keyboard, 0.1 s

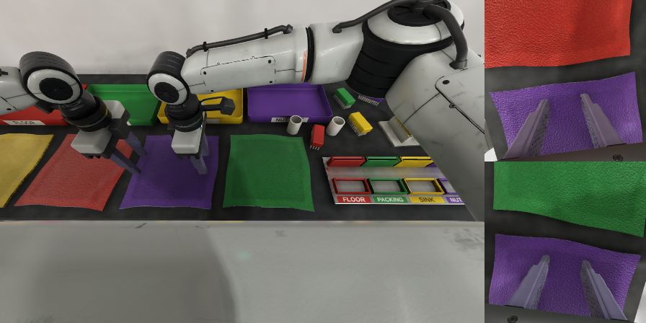R -112 425 247, 0 100 0, -1 0 -100, 50. L -303 425 248, -1 100 0, 1 0 100, 50. Base. Head 0 60. Camera 465, 0 87 50, 100 0 0

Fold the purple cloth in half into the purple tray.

R> f4 L> f4
